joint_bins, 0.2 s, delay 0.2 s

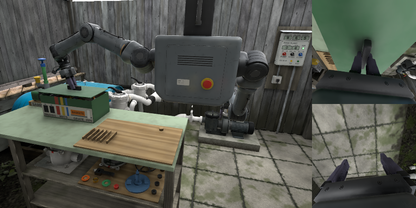R joints 27 1 4 72 -2 -99 -2, 582 -280 782, 0 0 -100, 0 100 0, 94. L joints -30 120 -63 54 45 77 52, 229 777 1034, -2 -34 -94, 100 -5 0, 18. Torso joints 412. Base. Camera -850 -12 1373, 92 19 -35, 21 -98 2

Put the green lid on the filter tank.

128 128 128 128 128 128 128 255 126 128 128 130 128 125 128 28 128 128 128 128
